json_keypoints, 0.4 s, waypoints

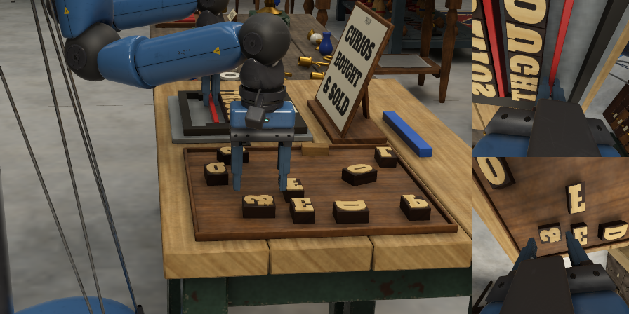R 350 -467 61, 0 0 -100, 98 -20 0, 60. L 387 67 29, 0 0 -100, -99 13 0, 9. Base. Camera 38 -1546 536, 23 90 -36, 97 -24 2
{"right": {"points": [350.1, -467.3, 181.1, 311.1, -459.2, 61.1, 389.3, -475.1, 61.2]}, "left": {"points": [386.6, 67.2, 149.3, 372.4, 69.2, 29.3, 401.0, 65.5, 29.3]}, "base": [0.0, 0.0, 0.000]}

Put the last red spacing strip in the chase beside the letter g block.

{"right": {"points": [350.1, -467.1, 181.2, 311.1, -459.0, 61.2, 389.4, -474.9, 61.2]}, "left": {"points": [386.7, 67.1, 149.1, 365.1, 70.3, 29.1, 408.5, 64.6, 29.1]}, "base": [0.1, -0.1, 0.000]}
